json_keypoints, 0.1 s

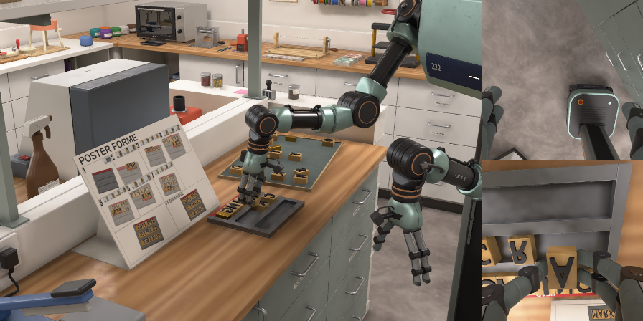R 609 -220 65, 7 -11 -99, 80 60 -1, 25, tips 0 -22 145, 12 21 146, -12 20 147. L 497 282 107, 0 0 -100, 0 -100 0, 126, tips 0 75 145, 12 -74 147, -12 -74 147. Base. Camera 1261 1152 760, -38 -85 -36, -91 41 0
{"right": {"points": [600.7, -207.2, 184.3, 590.7, -233.4, 65.4, 627.2, -206.4, 65.0], "thumb": [0.0, -21.9, 145.4], "index": [11.5, 20.9, 146.4], "middle": [-11.5, 20.4, 146.8]}, "left": {"points": [497.3, 282.1, 226.5, 497.1, 208.9, 106.6, 497.1, 355.0, 106.5], "thumb": [0.0, 75.1, 145.4], "index": [11.5, -74.1, 146.5], "middle": [-11.5, -74.1, 146.5]}, "base": [0.0, 0.0, 0.000]}

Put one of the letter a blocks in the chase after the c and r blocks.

{"right": {"points": [599.3, -207.9, 181.2, 595.8, -228.8, 62.2, 620.1, -210.5, 62.1], "thumb": [0.0, -12.2, 142.5], "index": [11.5, 14.1, 144.5], "middle": [-11.5, 13.2, 145.1]}, "left": {"points": [497.5, 281.9, 226.5, 497.3, 208.8, 106.6, 497.3, 354.9, 106.5]}, "base": [0.1, -0.1, 0.000]}
